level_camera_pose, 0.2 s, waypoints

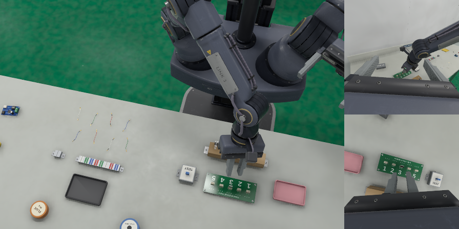R 147 1022 362, -10 92 -38, -98 -15 -9, 21. L 338 783 484, -73 16 -66, -67 4 74, 110. Camera 1102, -2 88 47, 100 3 0
R537756341490592462402485491021 L584696371427516434433504574110

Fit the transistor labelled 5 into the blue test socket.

R537754343487588454413468464021 L584696371427516433433504574110
